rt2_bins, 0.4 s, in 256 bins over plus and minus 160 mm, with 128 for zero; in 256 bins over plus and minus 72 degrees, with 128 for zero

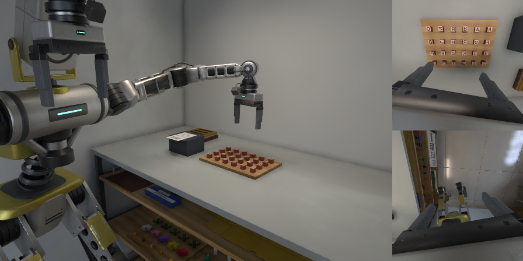R 313 -135 336, 0 0 -100, 0 -100 0, 110. L 444 533 159, 0 -1 -100, -85 52 0, 110. Base. Camera 724 -478 396, -43 87 -25, 89 45 0

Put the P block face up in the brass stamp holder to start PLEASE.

0 128 128 128 128 128 128 0 129 137 125 129 128 130 0 128 128 128
